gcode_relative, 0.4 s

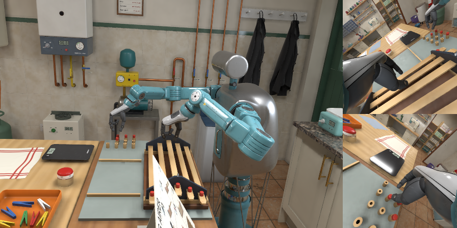R 686 12 962, -1 17 -98, 100 7 0, 12, tips 15 28 125, 16 66 126, 6 44 75. L 413 301 1047, 1 -17 -98, -100 -7 0, 12, tips 15 -28 125, 15 -66 126, 7 -44 74. Base. Camera 448 1413 1516, -3 -95 -31, -100 1 6

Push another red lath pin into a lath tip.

T1 G91 G1 X-1.2 Y0.4 Z-26.0 A0.0 B0.0 C0.0 S11.7
T2 G91 G1 X0.0 Y0.0 Z0.0 A0.0 B0.0 C0.0 S12.9
